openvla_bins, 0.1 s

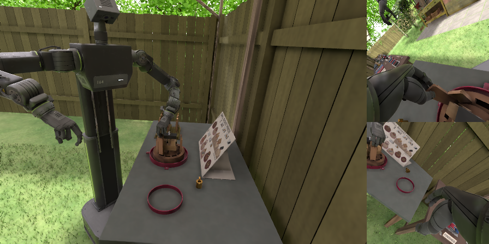R -403 68 670, -5 92 39, 100 6 -4, 50, tips 13 8 105, 20 70 105, 5 71 105, -8 33 55, -17 32 50. L -132 78 1131, -5 92 40, 52 -31 79, 5, tips 13 -30 104, 20 -48 105, 6 -47 105, -8 -35 49, -18 -34 45. Base. Camera 715, 5 -92 -39

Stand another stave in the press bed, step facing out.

128 128 128 128 128 128 157 128 128 128 128 128 128 128 128 128 128 128 128 128 128 128 129 128 129 127 129 130 0 128 128 128 128 128 128 128 128 128 128 128 128 128 128 128 128 128 128
